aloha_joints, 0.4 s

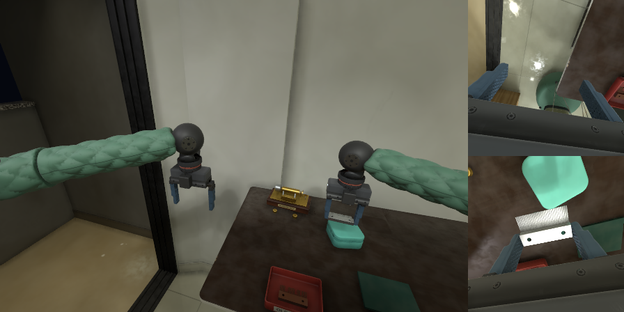R joints 85 42 -82 106 88 -96 69, 760 -148 887, -1 0 -100, -9 -100 0, 73. L joints 89 63 -81 122 93 -97 59, 644 302 934, 0 0 -100, 0 -100 0, 110. Torso joints 534. Camera 152 27 1329, 88 26 -40, 28 -96 0
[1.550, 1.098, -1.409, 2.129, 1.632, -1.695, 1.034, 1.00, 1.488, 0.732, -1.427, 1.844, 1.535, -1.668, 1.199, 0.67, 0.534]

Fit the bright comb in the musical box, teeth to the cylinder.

[1.548, 1.099, -1.411, 2.132, 1.629, -1.692, 1.035, 1.00, 1.502, 0.550, -1.440, 1.597, 1.511, -1.658, 1.157, 0.58, 0.536]
